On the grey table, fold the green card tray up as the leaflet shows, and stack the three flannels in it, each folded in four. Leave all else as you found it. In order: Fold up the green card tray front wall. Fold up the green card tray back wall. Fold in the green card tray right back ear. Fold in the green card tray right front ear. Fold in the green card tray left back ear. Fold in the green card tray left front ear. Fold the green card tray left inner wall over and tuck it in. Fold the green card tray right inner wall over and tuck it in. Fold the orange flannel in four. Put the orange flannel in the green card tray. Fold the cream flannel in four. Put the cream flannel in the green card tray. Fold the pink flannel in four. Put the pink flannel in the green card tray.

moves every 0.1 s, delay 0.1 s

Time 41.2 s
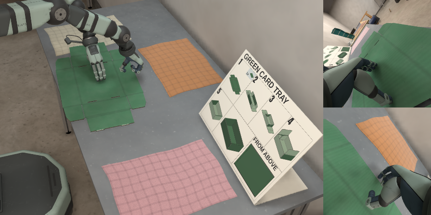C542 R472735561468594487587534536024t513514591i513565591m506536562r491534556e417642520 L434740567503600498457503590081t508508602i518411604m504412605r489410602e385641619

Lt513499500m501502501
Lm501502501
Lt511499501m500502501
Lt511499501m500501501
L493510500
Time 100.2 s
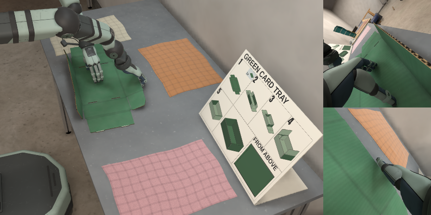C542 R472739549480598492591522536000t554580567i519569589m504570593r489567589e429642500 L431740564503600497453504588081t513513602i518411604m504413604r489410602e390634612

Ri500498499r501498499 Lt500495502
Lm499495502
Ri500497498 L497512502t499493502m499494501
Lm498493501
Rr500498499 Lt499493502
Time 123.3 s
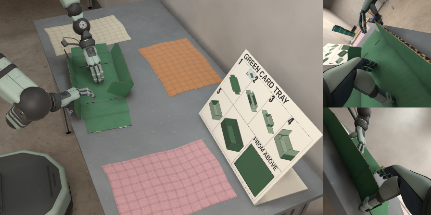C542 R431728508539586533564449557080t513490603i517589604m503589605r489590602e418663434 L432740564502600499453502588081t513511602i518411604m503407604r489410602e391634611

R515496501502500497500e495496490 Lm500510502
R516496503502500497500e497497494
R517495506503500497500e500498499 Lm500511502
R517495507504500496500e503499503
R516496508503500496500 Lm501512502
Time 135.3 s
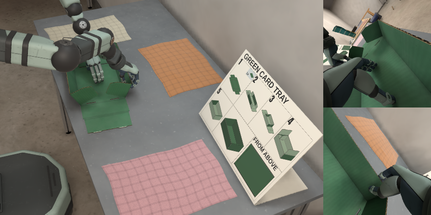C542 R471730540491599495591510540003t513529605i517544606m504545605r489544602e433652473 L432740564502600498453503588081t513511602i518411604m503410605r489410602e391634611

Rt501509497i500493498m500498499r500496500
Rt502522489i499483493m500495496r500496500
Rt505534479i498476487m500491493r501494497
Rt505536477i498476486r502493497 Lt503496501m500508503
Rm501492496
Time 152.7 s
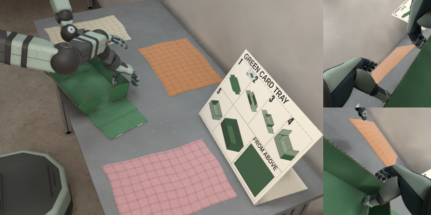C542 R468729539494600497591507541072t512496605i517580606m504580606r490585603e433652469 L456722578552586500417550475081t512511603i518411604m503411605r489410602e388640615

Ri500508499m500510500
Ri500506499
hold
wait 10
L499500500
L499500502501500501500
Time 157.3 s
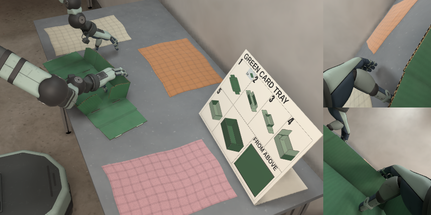C542 R458730544535581547566443549080t512490603i517589604m504590606r490591602e425667453 L442736602503600502409504458081t512510603i518411604m503411605r489410602e375647628

R504499502 L504499501 B495500500
R506499502 L506499502 B493500500
R508499502 L508499502 B491500500
R509499503 L510499503 B489500500
R511499504 L511499503 B487500500
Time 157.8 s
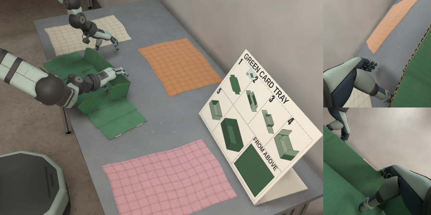C542 R458730544535581547566443549080t512490603i517588605m504590606r490591602e422666453 L442736602503600502409504458081t512510603i518411604m503411605r489410602e373647626

R513499504 L512499504 B486500500
R513499504 L513498504 B485500500
R514499504 L515498505 B484500500
R515499505501500500500 L515499505 B484500500
R515499505e500503507 L514499504 B484500500
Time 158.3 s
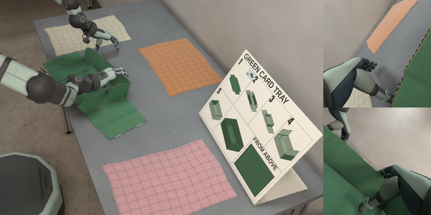C542 R458730544534581548566443549080t512490603i517588605m504590606r490591602e416665454 L442736602503600502409504458081t512510603i518411604m503411605r489410602e369647620

R514500505 L514499505 B484500500
R513500504 L514499504 B485500501
R513498504 L512499504 B486500501
R512499504 L512500504 B486500500
R510499504 L510500504 B488500500
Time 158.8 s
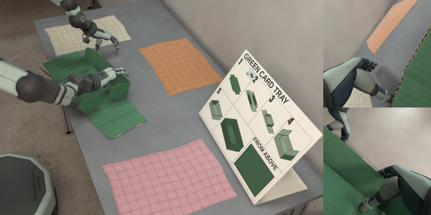C542 R458730544534581548566443549080t512490603i517588605m504590606r490591602e409666455 L442736603503600502410504458081t512510603i518411604m503411605r489410602e365648613

R508499503 L508499503 B490500500
R508499502 L507499502 B492500500
R506499502 L506499502 B493500500
R503499501 L503499501 B495500500
L501499500
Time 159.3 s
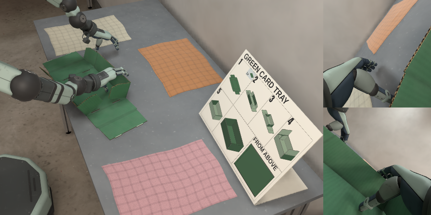C542 R458730544534581548566443549080t512490603i517588605m504590606r490591602e406666456 L442736603503600502409504458081t512510603i518411604m503411605r489410602e363648609

hold
hold
L499499500
R499499500
hold
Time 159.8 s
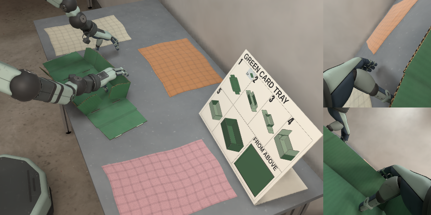C542 R458730544534581548566443549080t512490603i517588605m504590606r490591602e405666456 L442736602503600502409504458081t512510603i518411604m503411605r489410602e363648609

hold
hold
hold
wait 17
R499500500
R499503500
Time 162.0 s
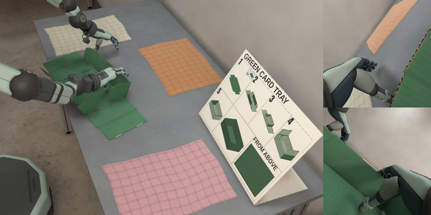C542 R458730544534581548566443549080t512490603i517588605m504590606r490591602e405666456 L442736602503600502409504458081t512510603i518411604m503411605r489410602e363648609

R499507499
R498509499
R498512499
R498513499t501499500
hold
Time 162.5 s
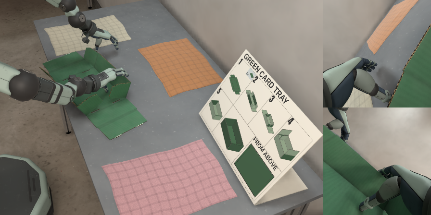C542 R458731544534581548566443549080t512491604i518590604m504590606r490591602e405667457 L442736602504600502410504458081t512510603i518411604m503411605r489410602e363648609

R499513499
Rt501497499
Rt501497499
R498512499i500499501
Rt501497499
Rt501496499
hold
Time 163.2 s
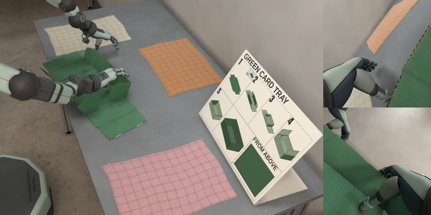C542 R458731544533581548567444549080t513491604i518589604m504590606r490591602e405666457 L442736602503600502409504458081t512510603i518411604m503411605r489410602e363649608

Ri500499501
hold
Rt501495499
hold
hold
hold
hold
hold
Rt500495499
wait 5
Ri499499500
Rt501495498
hold
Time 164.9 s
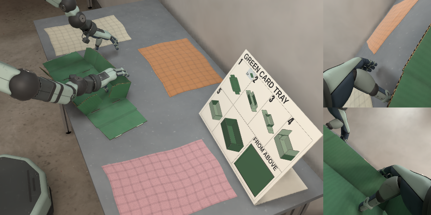C542 R458731544534581548566443549080t513489603i518589604m504590606r490591602e405666457 L442736602503600502410504458081t512510603i518411604m503411605r489410602e363649609

hold
hold
hold
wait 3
Ri500499500 L498500499
Rt500496498 L496500499
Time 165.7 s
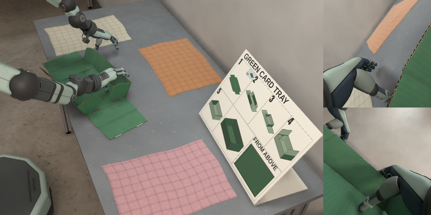C542 R459731544534581548566443549080t513489603i517589604m504590606r490591602e405666457 L442736602503600502409504458081t512510603i518411604m503411605r489410602e363648609

L494501498
L491500497499499500500
L488498495498500499500
L486495494498500497500
R496513498t500495498 L485494493499500496500
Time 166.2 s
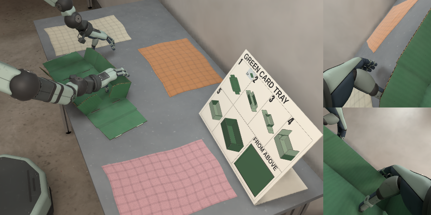C542 R459731545534581548566443549080t513489603i518589604m504590606r490591602e405667457 L437735600506600500410505457081t512510603i518411604m503411605r489410602e359647613

Rt500493497 L486493491499500495500
Rt500492497 L487494489498500494500
L487495488497501494500
Rt500493497 L488495487498501493500
L490494486498501493500t501501500
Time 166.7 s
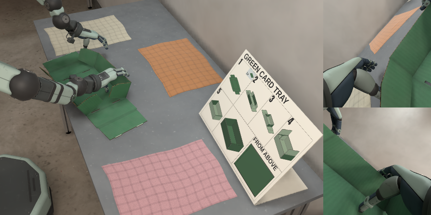C542 R459731545534581548566443549080t512489603i518588604m504590606r490591602e405667457 L430732595517599497411514458081t512510603i518411604m503411605r489410602e354645619

Ri500500499 L492494485499501493500
Ri500500499 L493494485499501492500
Rt501494497i500500499 L496493484500500492500e497503503
Ri500501499 L498491484501500492500e500504499
Ri500501499 L500491484502500493500
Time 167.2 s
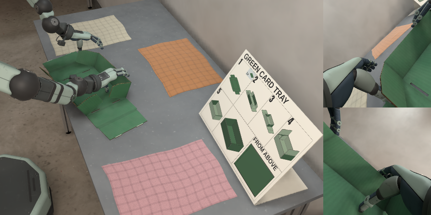C542 R459731545534581548566443548080t513489602i518589604m504590606r490591602e405667458 L428728587530595496413526458081t513511603i518411604m503411605r489410602e352646621

Rt501495498i500501499 L502491485502501493500
Ri500501499 L504491485503500493500
Rt501496498i500501499 L505491484503500494500
Rt501496498i500501499 L507493485503500494500
Ri500501499 L509493486503500494500
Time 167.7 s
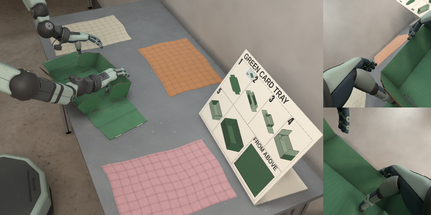C542 R459731545534581548566443549080t513490602i518590604m504590606r490591602e405667458 L430723580540591500416537460081t513511603i518411604m503411605r489410602e355645618

Ri500501499 L511494487503500495500
Ri500501499 L512495487503499496500
R496512498 L513497488503499496500
R496512498i500500499 L514498489503499496500
L514500491503499497500t501499500
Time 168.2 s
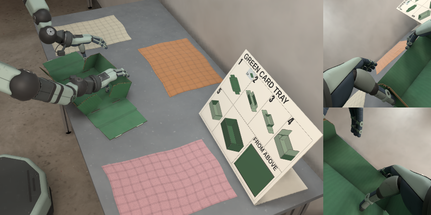C542 R459732545534581548566443549080t513491602i518591603m504590606r490591602e405667458 L437721573549587506420547462081t512512603i518411604m503411605r489410602e362647610

L515502493502499498500
R496513498 L513502495
L511502497501500499500t501498501
Ri500499500 L507502498
Ri500499500 L505502499t501498501
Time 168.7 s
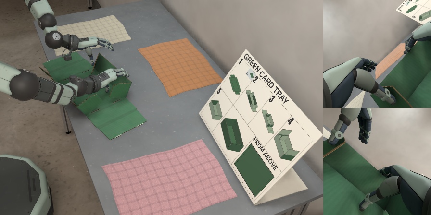C542 R459732545534581548566443549080t513491602i518591603m504590606r490591602e405667458 L443722571551586509422550463081t513511603i518411604m503411605r489410602e365649605

Ri500499500
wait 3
Ri500498500
L501501501
hold
Rt500495498i499498500
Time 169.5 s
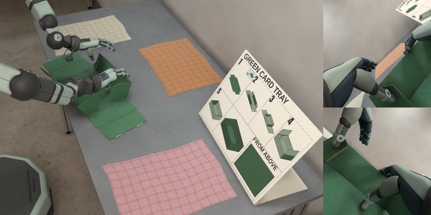C542 R459732545534581548566443549080t513491602i518591603m504590606r490591602e405667458 L444722571551586509422550463081t513510603i518411604m503411605r489410602e365649604

Ri499498500
L500500500
hold
Ri500498500 Le504496495
Ri500498500 L500500499e509486490
Ri500498500 Lt499500500e512482485
Ri500497500 Le513481482
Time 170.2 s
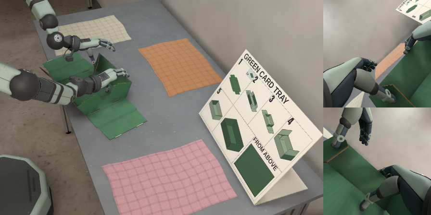C542 R459732545534581548566443549080t513491602i518591603m504590606r490591602e405667458 L444722571551586509422550463081t513510603i518411604m503411605r489410602e368645601

Ri500497500 Le513482479
Ri500497500 L500500500500500500500e512483476
Le510486477
Le510487475
L499499500
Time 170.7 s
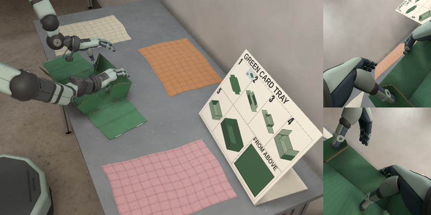C542 R459732545534580548566443548080t513491602i518591603m504590606r490591602e405667458 L444722571551586508422550463081t512511603i518411604m503411605r489410602e374636589

L497499500
L493498502
Ri500497500 L490497504499500501500
Ri499497500 L486497506
Ri499496500 L483497508500500501500
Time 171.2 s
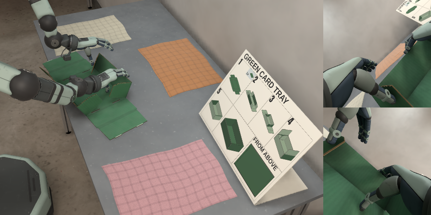C542 R459732545534581548566443548080t513491602i518591603m504590606r490591602e405667458 L441721572550586508421549463081t512511603i518411604m503411605r489410602e374633591

L481496513500501501500
L480496518500502502500
L478496520501503502500
L476496519502504502500
Ri500496501 L474492512502504501500
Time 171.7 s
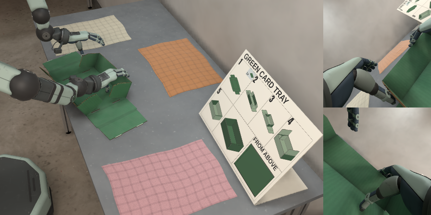C542 R459732545534580548566443548080t513491602i517591603m504590606r490591602e405667458 L430719580548587507419547466081t512510603i518411604m503411605r489410602e371624594

Ri500496501 L471489505503504500500
Ri500496501 L469490499503504500500
Ri500496501 L468493497503504500500
Ri500496501 L467498497503504500500
Ri500497501 L467502497503505499500
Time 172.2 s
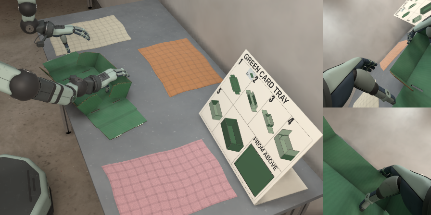C542 R459732545534580548566443548080t513491602i518591604m504590606r490591602e405667458 L413715582549587508417549474081t512510603i518411604m503411605r489410602e371616590

L467505496503505499500
L468507495503505499500e508514484
L468509495503504499500e506519494
L469510493503504499500e505523497
L471510489502504499500e504525499
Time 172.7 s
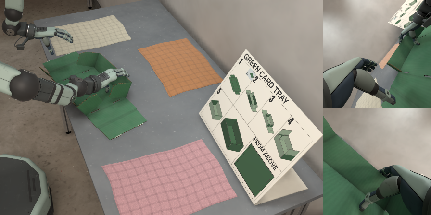C542 R459732545534580548566443548080t513491602i518591604m504590606r490591602e405667458 L396717579551586508416551484081t512510603i518411604m503411605r489410602e375624582

L473511483501504499500
L478512479500504499500
L482514476500504500500
L493515476500503500500
L502516477500502500500
